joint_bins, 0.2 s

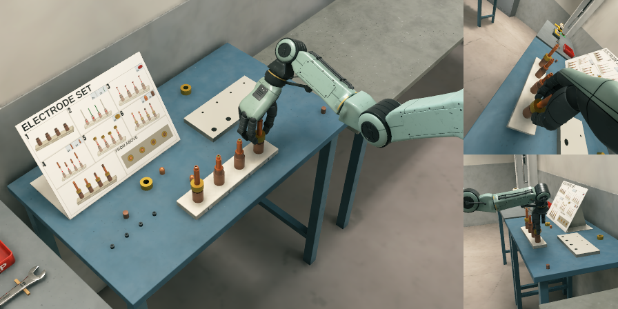R joints 12 39 59 37 -96 -84, 703 -9 90, 0 0 -100, 22 97 -1, 29, tips 19 31 148, 31 79 150, 8 78 150, -13 49 76. Torso joints 734. Base. Camera -47 1037 1402, 43 -52 -74, -77 -63 0

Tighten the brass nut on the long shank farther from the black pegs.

129 106 166 121 148 183 30 128 130 127 127 127 127 128 127 127 128 128 127 128 128 128 128
